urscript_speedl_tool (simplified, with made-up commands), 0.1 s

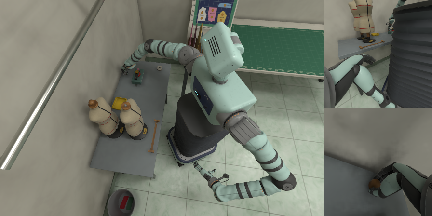R -362 1108 940, 0 100 0, -77 0 63, 21, tips 13 21 105, 18 55 105, 4 55 105. L 251 1060 127, 25 75 62, 93 0 -37, 81, tips 12 24 95, 18 -102 96, 3 -102 98. Base. Camera 1134, -2 89 46, 100 2 0

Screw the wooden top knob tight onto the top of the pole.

right: speedl(in_tool([0.004, -0.006, -0.046, 0.00, 0.00, 0.00]), a=5)
right: rq_move(235)
right: set_thumb([0.001, 0.009, 0.000])
right: set_index([0.000, 0.000, 0.000])
right: set_middle([0.000, 0.000, 0.000])
left: speedl(in_tool([0.000, 0.000, 0.000, 0.00, 0.00, 0.00]), a=5)
left: rq_move(0)
left: set_thumb([0.000, 0.000, 0.000])
left: set_index([0.000, 0.000, 0.000])
left: set_middle([0.000, 0.000, 0.000])
set_base([0.000, 0.000, 0.00])
